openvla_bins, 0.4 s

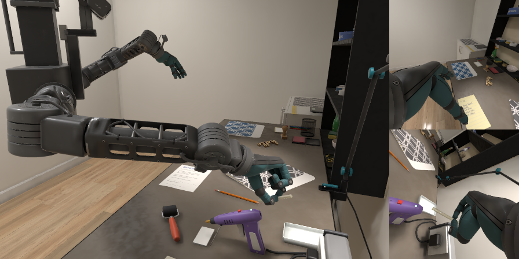R 197 162 626, 50 86 3, 69 -42 58, 0, tips 17 36 105, 20 52 107, 7 45 64, -10 42 58. L -72 -263 1332, 49 87 9, -32 27 -91, 96, tips 15 12 123, 21 -106 124, 4 -106 125, -13 -107 122. Base. Camera 514, 0 -96 -29

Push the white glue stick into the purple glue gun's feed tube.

142 140 137 114 100 106 0 128 128 128 128 128 128 128 128 128 128 128 128 128 128 128 128 128 128 255 128 128 128 128 128 128 128 128 128 128 128 128 128 128 128
